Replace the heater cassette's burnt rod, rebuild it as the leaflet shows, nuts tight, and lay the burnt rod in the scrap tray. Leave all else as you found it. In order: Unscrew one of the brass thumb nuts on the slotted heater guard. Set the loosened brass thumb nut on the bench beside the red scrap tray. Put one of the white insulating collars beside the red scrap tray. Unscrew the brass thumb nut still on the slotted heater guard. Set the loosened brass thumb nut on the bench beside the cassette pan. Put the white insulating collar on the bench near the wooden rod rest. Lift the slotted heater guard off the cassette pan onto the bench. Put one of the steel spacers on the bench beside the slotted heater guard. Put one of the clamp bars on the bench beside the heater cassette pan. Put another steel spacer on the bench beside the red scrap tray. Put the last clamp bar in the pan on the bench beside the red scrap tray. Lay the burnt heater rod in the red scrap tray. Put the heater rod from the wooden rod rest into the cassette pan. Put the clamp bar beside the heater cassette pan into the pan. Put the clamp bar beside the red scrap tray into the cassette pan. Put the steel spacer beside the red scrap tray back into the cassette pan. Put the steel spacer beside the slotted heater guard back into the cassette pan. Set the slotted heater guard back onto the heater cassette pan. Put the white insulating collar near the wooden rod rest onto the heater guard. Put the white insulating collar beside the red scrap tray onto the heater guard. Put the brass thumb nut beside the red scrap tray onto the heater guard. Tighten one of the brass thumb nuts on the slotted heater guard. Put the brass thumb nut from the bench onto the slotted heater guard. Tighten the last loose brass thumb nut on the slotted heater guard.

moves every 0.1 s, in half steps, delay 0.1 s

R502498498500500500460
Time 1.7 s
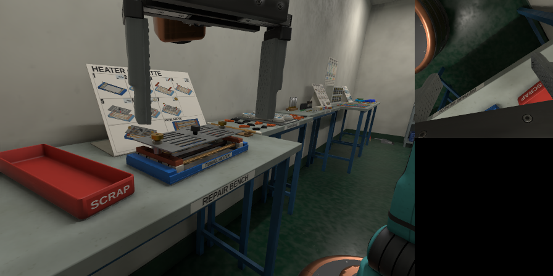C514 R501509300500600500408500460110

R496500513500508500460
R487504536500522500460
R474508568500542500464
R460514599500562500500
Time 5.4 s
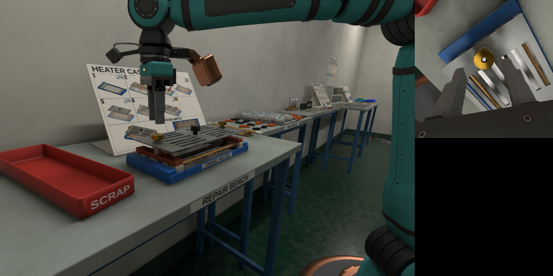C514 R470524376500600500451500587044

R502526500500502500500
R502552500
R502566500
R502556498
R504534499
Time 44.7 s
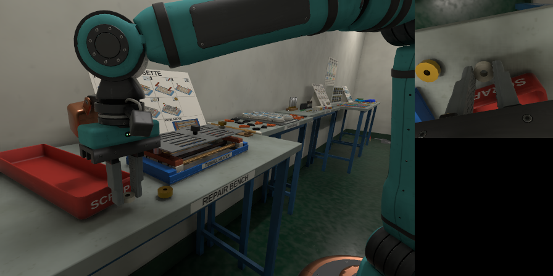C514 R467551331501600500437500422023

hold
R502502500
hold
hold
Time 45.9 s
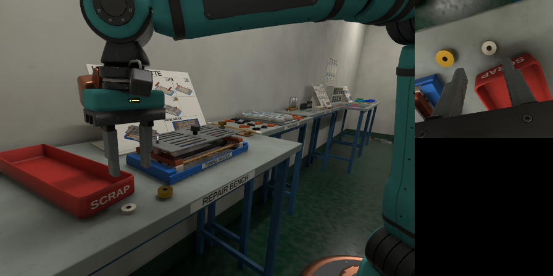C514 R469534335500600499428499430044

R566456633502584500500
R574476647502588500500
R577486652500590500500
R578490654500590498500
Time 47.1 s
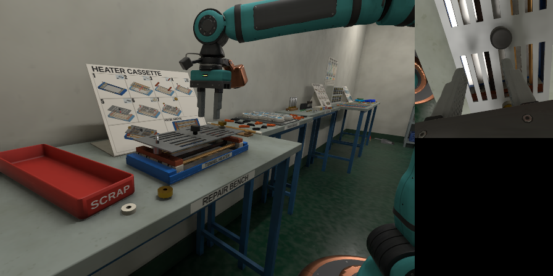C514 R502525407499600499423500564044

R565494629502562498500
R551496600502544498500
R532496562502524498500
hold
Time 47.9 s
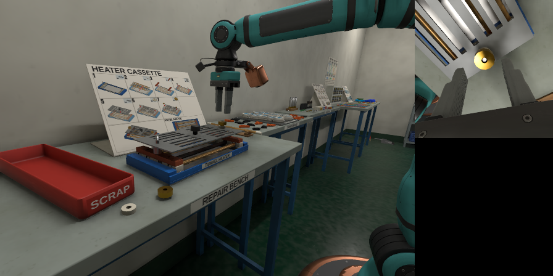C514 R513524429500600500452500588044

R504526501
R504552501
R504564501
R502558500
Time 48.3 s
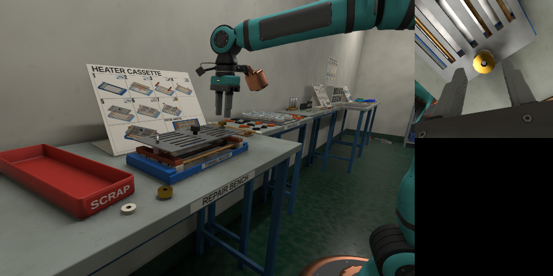C514 R513529429500600500452500588044

R502536498
hold
hold
hold
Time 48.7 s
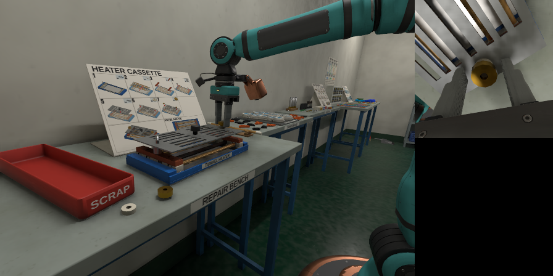C514 R513535429500600500452500588044

hold
R502498500500500500460
R502498500500500500460
R502498500500500500462
hold
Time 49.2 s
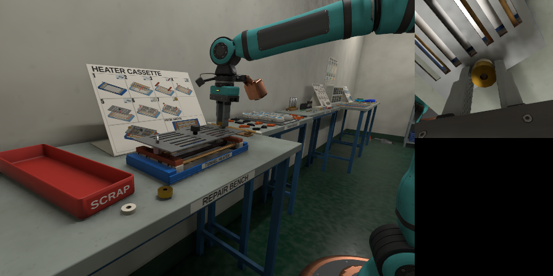C514 R513535429500600500452500588027

R502498498500488500500
R502498498500468500500
R502498498500434500500
R502496498500398500500
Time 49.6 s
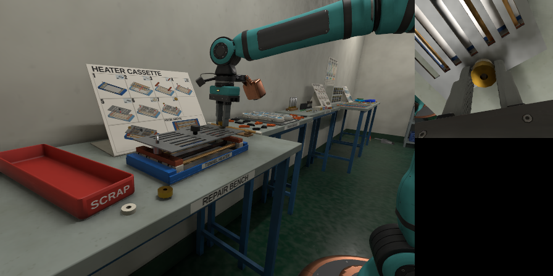C514 R513535429500600500444500583027

R502496498500372500500
R502496498500360500500
R502496498500356500500
R502496498500354500500
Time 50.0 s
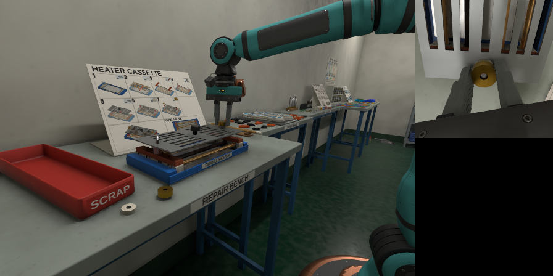C514 R513535429500600500404500528027

R502496498500352500500
R502496498500352500500
R502496498500352500500
R502496498500352500500
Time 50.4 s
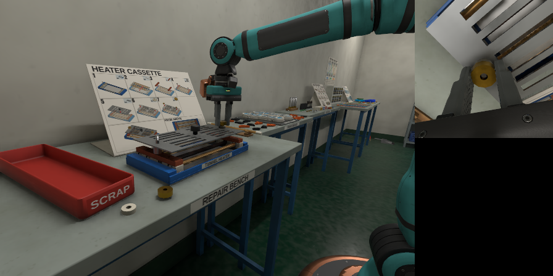C514 R513535429500600500415500448027

R502496498500352500500
R502496498500354500500
R502496498500354500500
R502496498500354500500
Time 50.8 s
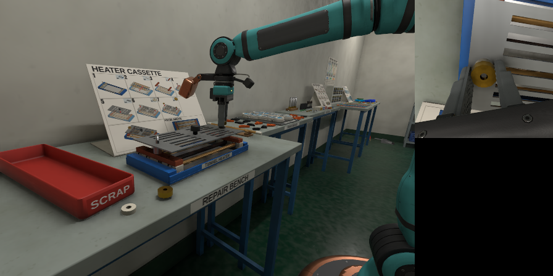C514 R513535429500600500481500402027

R502494498500352500500
R502494498500352500500
R502494498500352500500
R502494498500352500500
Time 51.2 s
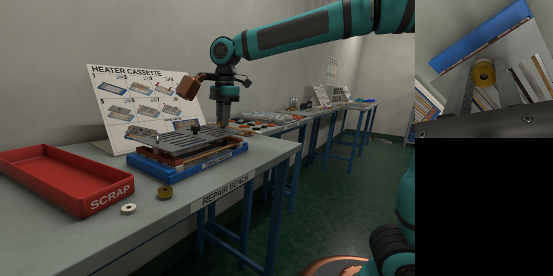C514 R513535429500600500560500420027

R502494498500352500500
R502494498500352500500
R502494498500354500500
R502494498500354500500
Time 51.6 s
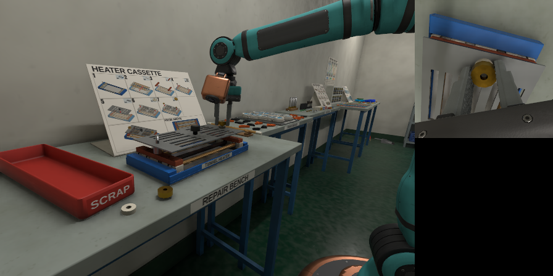C514 R513535429500600500600500490027

R502494498500354500500
R502494498500374500500
R502494498500416500500
hold
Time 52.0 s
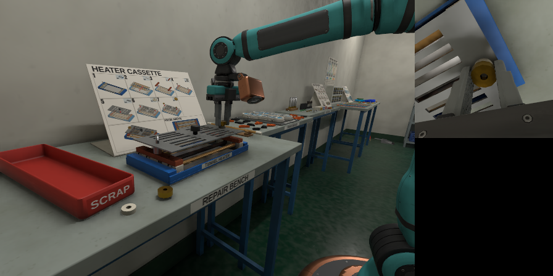C514 R513535429500600500578500563027

hold
hold
hold
R502494498500522500510
R502494498500548500509
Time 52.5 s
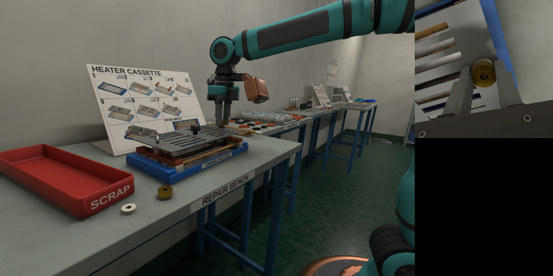C514 R513535429500600500571500571027

R502494498500584500500
R502498500500612500500
R502498500500632500500
R502498498500640500500
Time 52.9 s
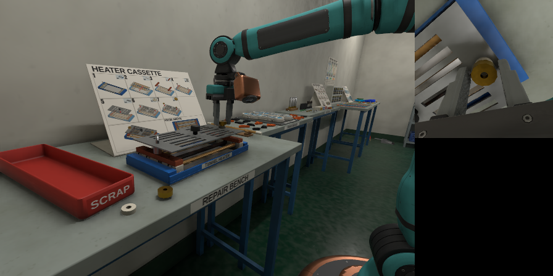C514 R513534429500600500592500539036

R502498498500642500500
R504498499500642500500
R504498499500642500500
R504498499502642500500
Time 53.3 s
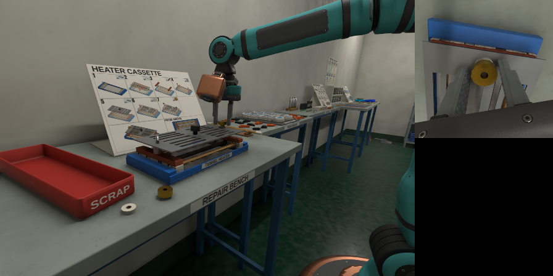C514 R513534429501600500593499462036

R502498498502642502500
R502498498502642502500
R502496498502642502500
R502496498500642500500
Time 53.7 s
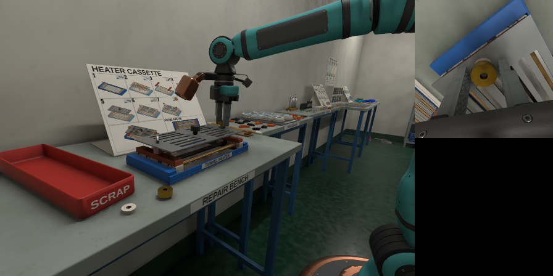C514 R513535429501600500537499407036

R502498498500642500500
R502498498500642500500
R502498498502642500500
R502498498502642500500
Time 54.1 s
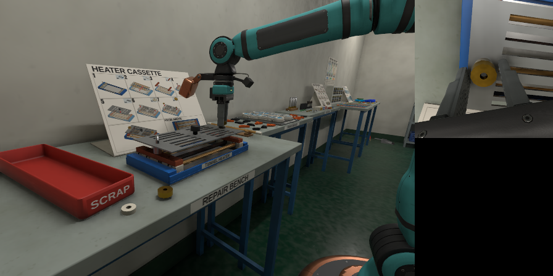C514 R513535429500600499459499409036

R502498500502642500500
R502498500502642500500
R502498500500642500500
R502498498500642498500
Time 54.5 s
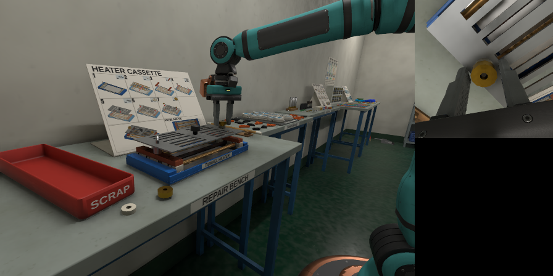C514 R513535429499600499406499466036

R502498498500642498500
R502498498500642498500
R502498498500642500500
R502498498500642500500
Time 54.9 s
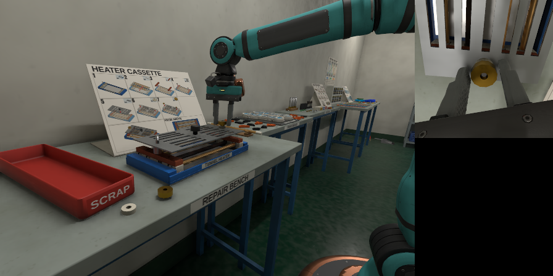C514 R513535429500600500410500544036

R502498500500642500500
R502498500500642500500
R502498500500614500500
R502498498500572500500
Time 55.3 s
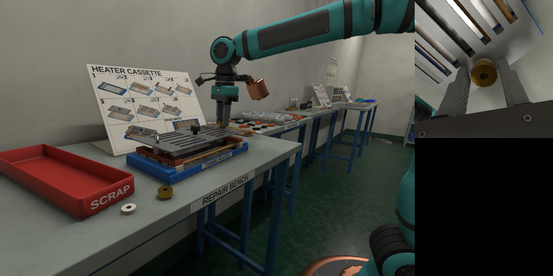C514 R513535429499600500469499595036

hold
hold
hold
hold
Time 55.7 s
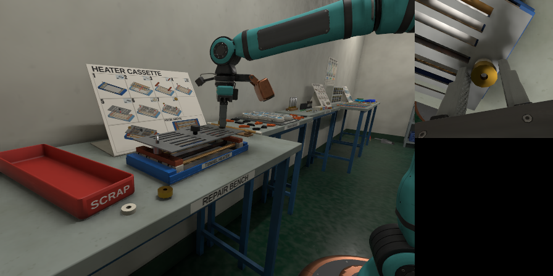C514 R513535429500600501500499600036

R502496498500476500464
R502496498500450500500
R502496498500414500500
R502496498500388500500
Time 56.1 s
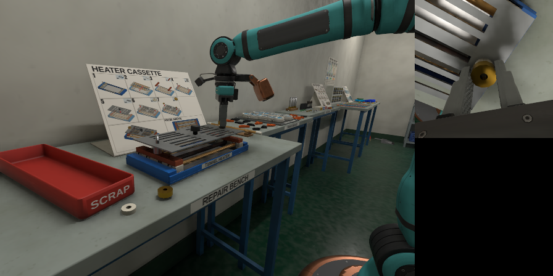C514 R513535429500600500490499600027

R502496498500368500500
R502496498500360500500
R502496498500358500500
R502496498500358500500
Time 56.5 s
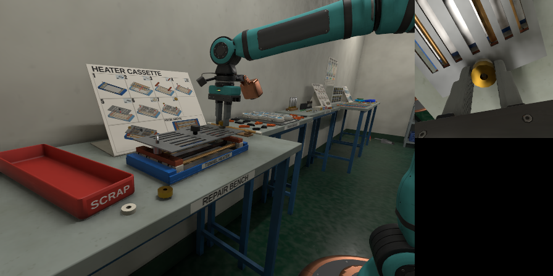C514 R513535429499600500430499572027

R502496498500358500500
R502496498500358500500
R502496498500358500500
R502496498500358500500
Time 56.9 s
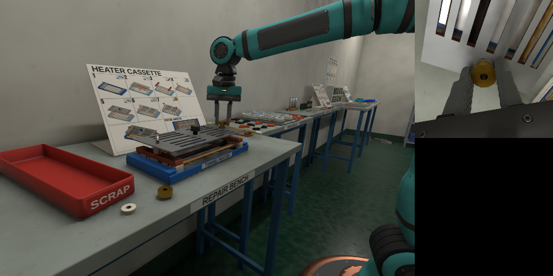C514 R513535429499600500400499500027

R502496498500358500500
R502496498500358500500
R502496498500358500500
R502496498500358500500
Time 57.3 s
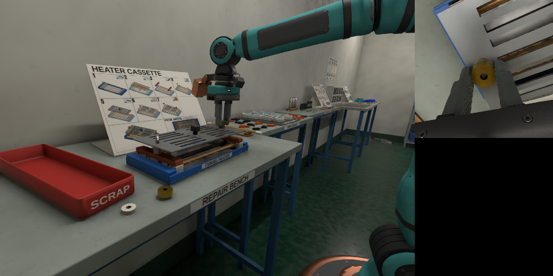C514 R513535429500600500431500428027

R502496498500358500500
R502494498500358500500
R502494498500358500500
R502494498500358500500
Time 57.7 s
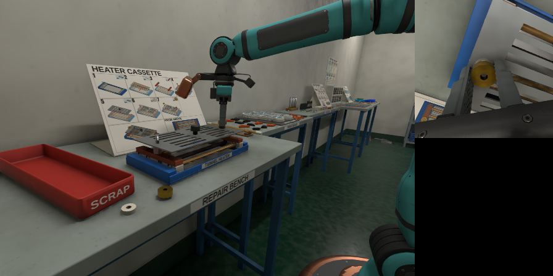C514 R513535429500600500504500400027

R502494498500358500500
R502494498500358500500
R502494498500358500500
R502494498500358500500
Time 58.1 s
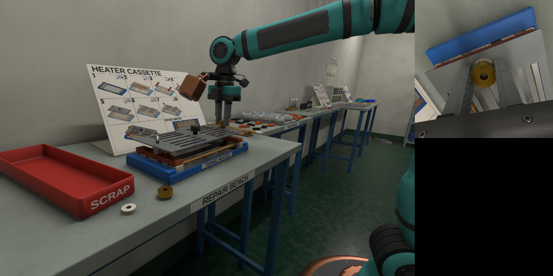C514 R513535429500600500574500433027

R502494498500358500500
R502492498500358500500
R502492498500358500500
R502492498500358500500
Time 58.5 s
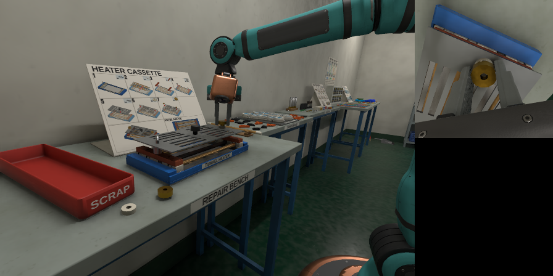C514 R513535429500600500600500507027

R502492498500386500500
R502492498500428500500
hold
hold
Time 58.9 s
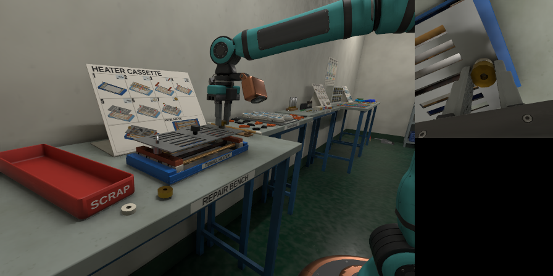C514 R513535429500600500574500567027

hold
hold
R502494498500522500510
R502494498500548500509
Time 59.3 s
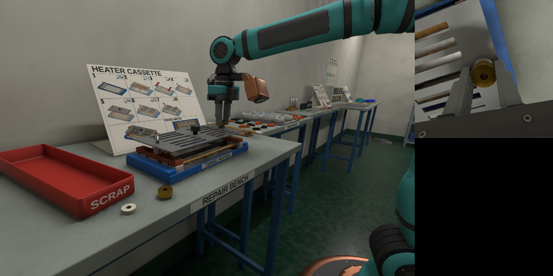C514 R513535429500600500571500570027

R502494498500584500500
R502498500500612500500
R502498500500632500500
R502498500500640500500
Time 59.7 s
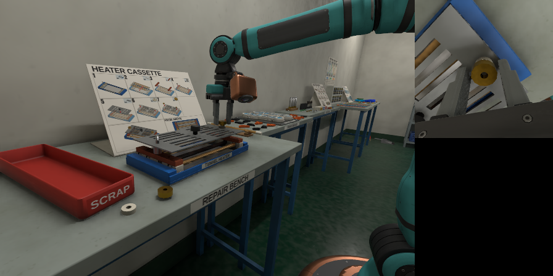C514 R513534429500600500595500531036

R502498498500642500500
R502498498500642500500
R504498499500642500500
R504498499502642502500
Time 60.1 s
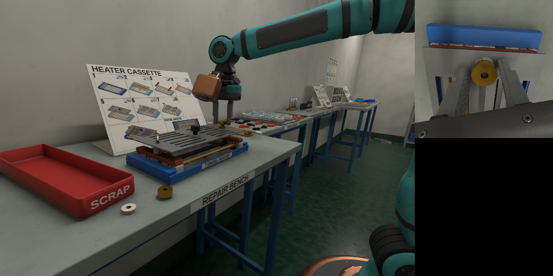C514 R513534429501600500588499453036

R504498499502642502500
R502498498502642502500
R502498498500642500500
R502498498500642500500
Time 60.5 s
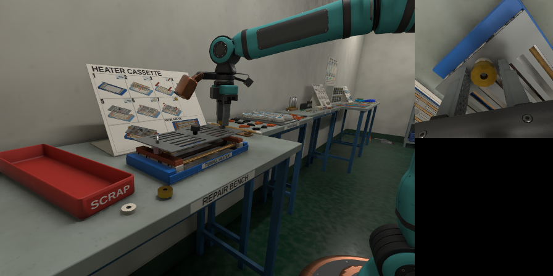C514 R513534429500600500528500404036

R502498498502642500500
R502496498502642500500
R502498498502642500500
R502498498502642500500
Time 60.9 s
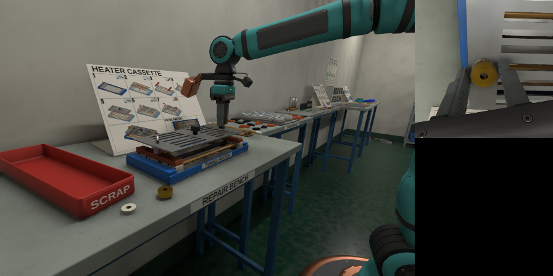C514 R513534429500600499450500413036

R502498500502642500500
R502498500502642500500
R502498500500642500500
R502498498500642500500
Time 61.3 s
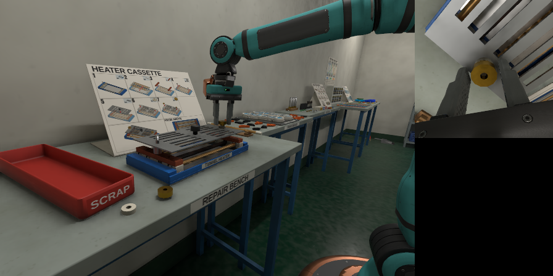C514 R513534429500600500403500476036

R502498498500642500500
R502498498500642500500
R502498498500642500500
R502498498500642500500
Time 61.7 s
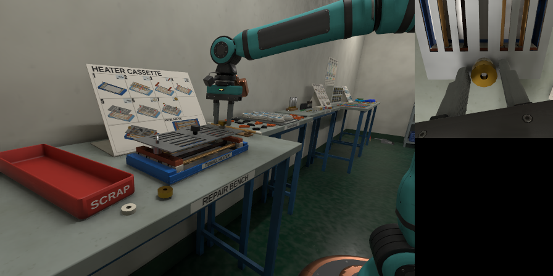C514 R513534429499600500415499553036

R502498498500642498500
R502498500500642498500
R502498500500614500500
R502498500500572500500
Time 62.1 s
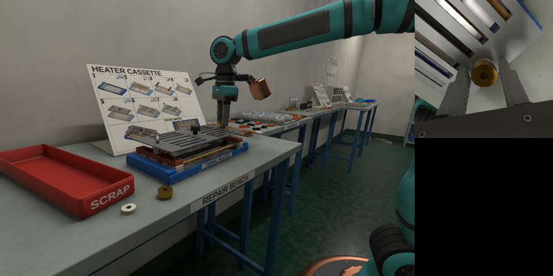C514 R513534429500600501479499598036

hold
hold
hold
R502496498
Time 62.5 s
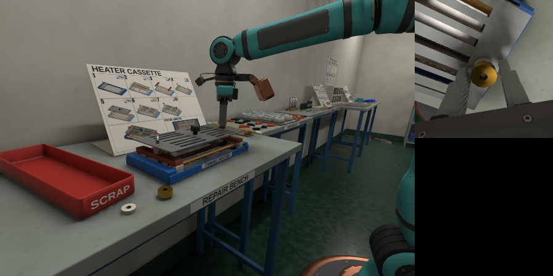C514 R513535430500600501500499600036

R502496498500494500464
R502496498500474500500
R502498498500448500500
R502498498500414500500
R502498498500386500500
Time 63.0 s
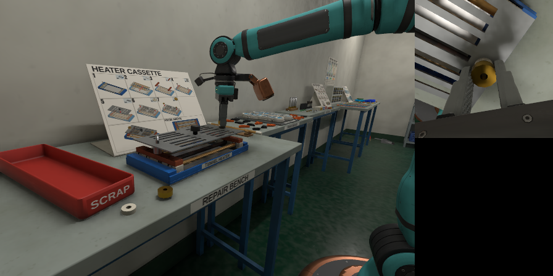C514 R513534429500600501489499599027

R502498498498368500500
R502498498498360500500
R502498498498358500500
R502498498500358500500
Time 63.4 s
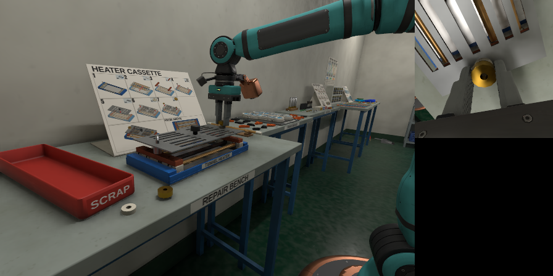C514 R513534429500600500429500570027

R502498498500358500500
R502498498500358500500
R502496498500358500500
R502496498500358500500
